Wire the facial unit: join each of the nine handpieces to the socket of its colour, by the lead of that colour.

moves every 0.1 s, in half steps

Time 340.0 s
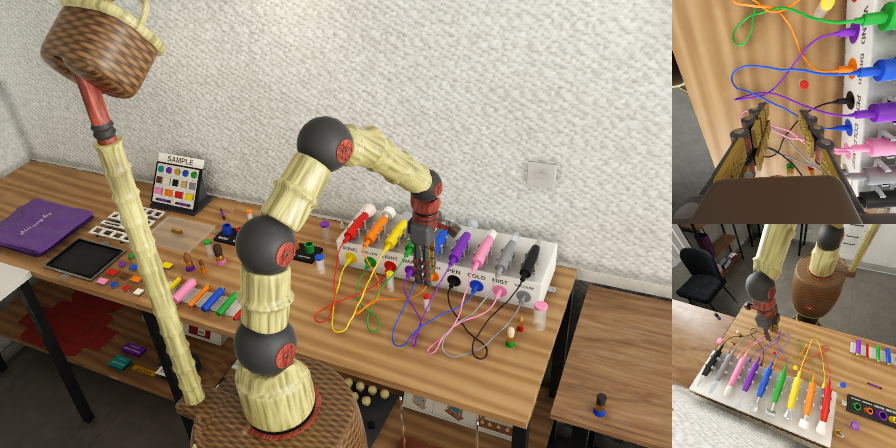C535 R532785592499600500553500585040e475650534

R596514410
R597514412499500498500
R598514414
R598514414
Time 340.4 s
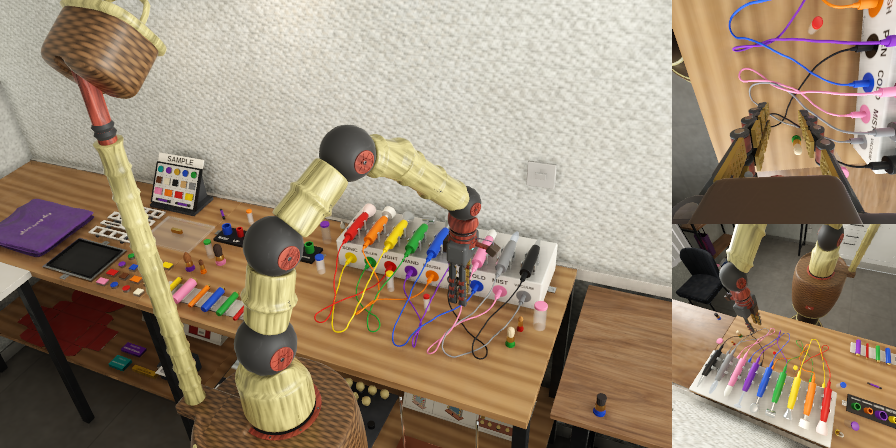C535 R553789573499600501553500585040e486653527

R598514414
R598514414499500498500
R598514414
R598514414
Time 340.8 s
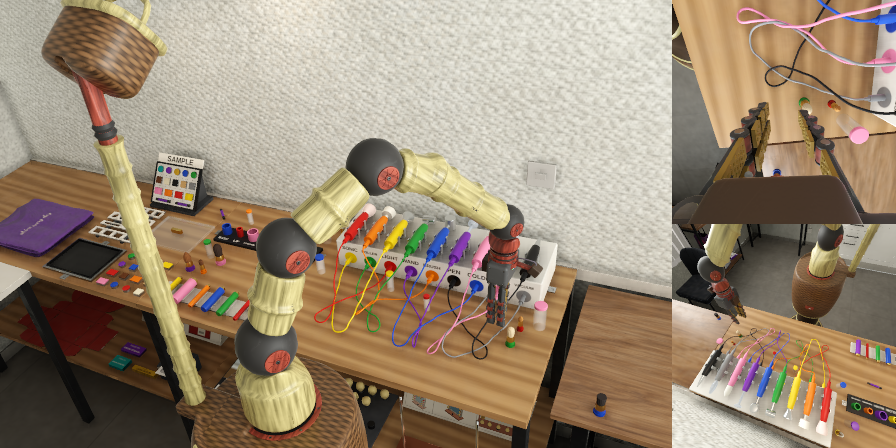C535 R573792555499600501553500585040e498658521

R596514414
R596516414
R596520416
R596524416499500498500
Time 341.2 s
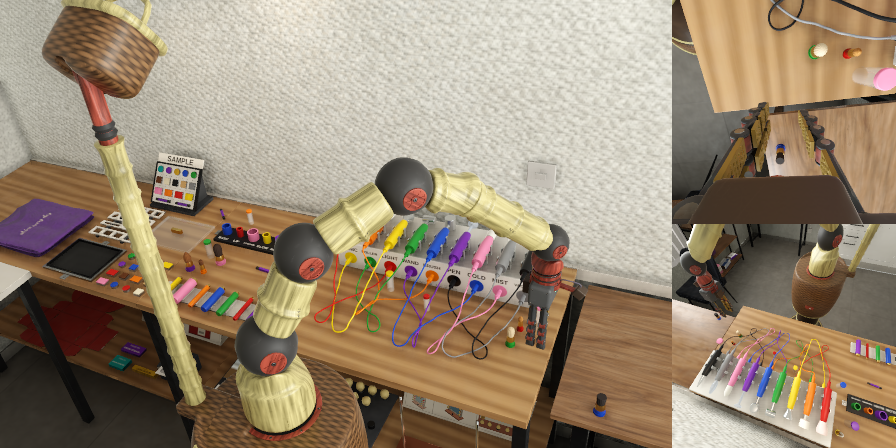C535 R593797537499600501553500585040e510665514

R595532419
R594538421
R589546425
R582546434
